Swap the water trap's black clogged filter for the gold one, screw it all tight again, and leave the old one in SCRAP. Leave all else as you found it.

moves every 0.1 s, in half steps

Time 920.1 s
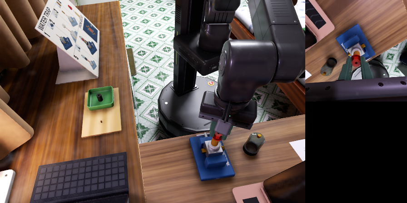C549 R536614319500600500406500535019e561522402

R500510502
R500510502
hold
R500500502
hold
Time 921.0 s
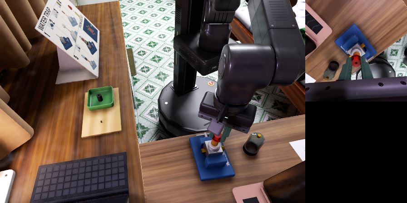C549 R536615319500600500415500552019e561522401

R501500504500592500500
R501500504500606500500
R502500502500608500500
R502500502500608500500
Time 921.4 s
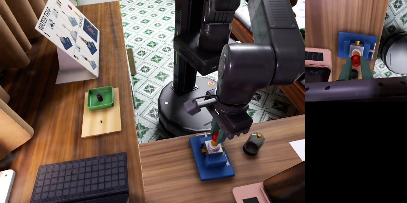C549 R536615319500600500476500597019e561522401

R502500502500608500500
R502500502500606500500
R502500502500606500500
R502500502500608500500
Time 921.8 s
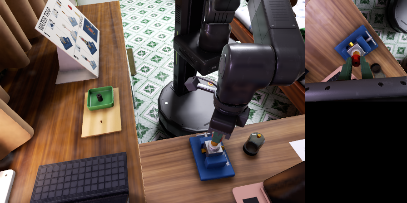C549 R536615319500600500554500584019e562522401

R502500502500608500500
R502500502500606500500
R502500500500606500500
R502500500500608500500
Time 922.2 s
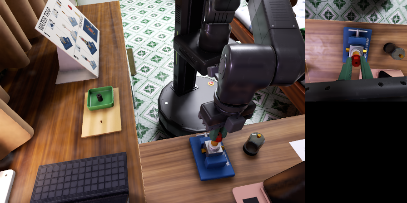C549 R536615319500600500598500520019e562522401

R500500500498608500500
R500500500498608500500
R500500500500606500500
R500500500498606500500
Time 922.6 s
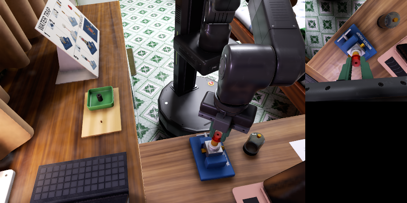C549 R536615319500600500582500443019e562522401

R500500500498608500500
R500500500500608500500
R500500500500608500500
R500500500498606500500
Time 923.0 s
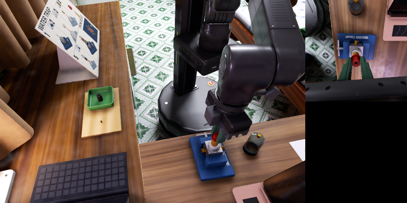C549 R536615319500600500515500401019e562522401

R500500502498606500500
R498500502500608500500
R498500502500608500500
R498500502500608502500
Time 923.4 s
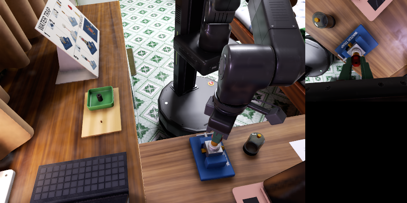C549 R536615319500600500439500421019e561522401

R500498502500606502500
R500498502500606500500
R500498502500600500500
R500498502500562502500
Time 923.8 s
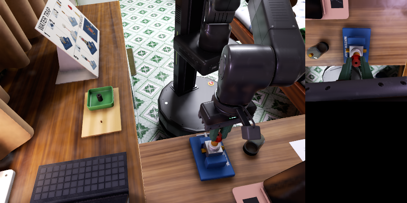C549 R536616319500600500403500477019e561522401

R501498504500522500500
hold
R501498504500500502500
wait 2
R501498504500500500513
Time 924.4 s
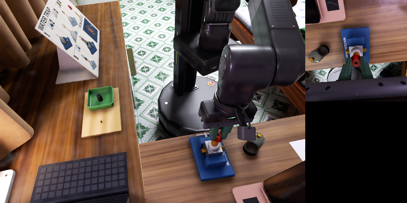C549 R536616319500600500401500487019e562522401

hold
hold
R500498502
R500498502500492500500
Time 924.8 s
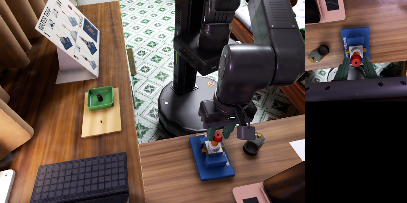C549 R536616319500600500401500486032e561522401

R500498502500456500500
R500498502500418500500
R500498502500400500500
R500498502500396500500
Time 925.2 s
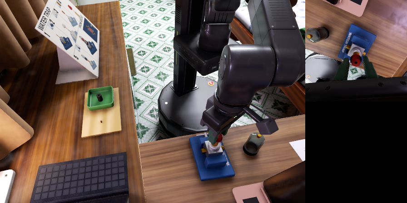C549 R536616319500600500426500432032e561522401

R502498502498396500500
R502498502498396500500
R501498504500396500500
R500498502500396500500
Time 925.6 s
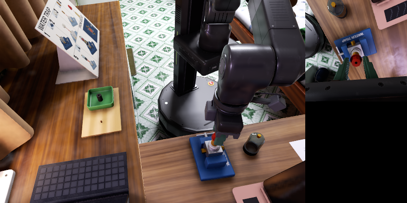C549 R536616319500600500496500400032e562522401

R500498502500396500500
R500498502500396500500
R500498502500396500500
R500498502500396500500
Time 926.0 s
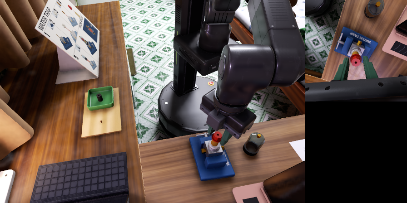C549 R536616319500600500568500426032e561522401

R501498504500396500500
R501498504500396500500
R500498502500396500500
R500498502500396502500
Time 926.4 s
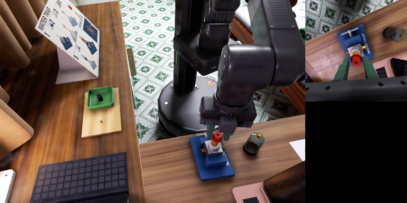C549 R536616319500600500599500486032e561522401

R500498502500396500500
R502496502500396500500
R500498502498396500500
R503498504498396500500
